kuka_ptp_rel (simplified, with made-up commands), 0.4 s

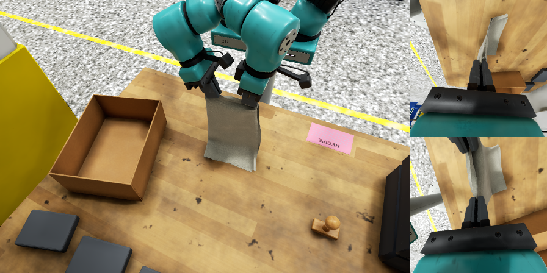R joints -21 48 70 7 59 -70, 717 10 180, 2 45 -89, 100 -5 0, 3. L joints -17 45 71 -14 69 -70, 725 114 199, 0 -12 -99, 100 -4 1, 3. Camera 1165 209 671, -51 -27 -82, -39 92 -5

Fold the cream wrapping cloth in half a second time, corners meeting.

R: PTP_REL {A1 -0.73, A2 -3.36, A3 15.78, A4 0.36, A5 -11.96, A6 -0.59}
R: GRIP(0.5)
L: PTP_REL {A1 0.13, A2 -4.67, A3 17.78, A4 -2.04, A5 -12.60, A6 4.02}
L: GRIP(0.0)
